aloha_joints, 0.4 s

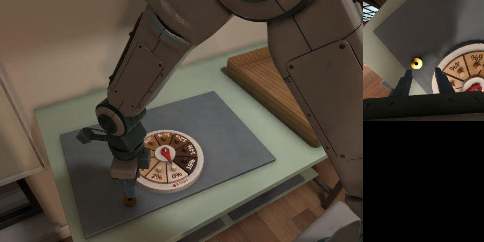R joints -24 35 0 114 0 30 -25, 481 185 74, 0 -1 -100, 76 -65 1, 46. Torso joints 581. Base. Camera 110 333 639, 58 -44 -69, -59 -81 3
[-0.421, 0.616, -0.006, 1.995, -0.004, 0.530, -0.440, 0.42, 0.581, 0.000, 0.000, 0.000]

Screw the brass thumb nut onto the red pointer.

[-0.434, 0.645, 0.026, 1.995, -0.046, 0.502, -0.504, 0.42, 0.581, 0.000, 0.000, 0.000]
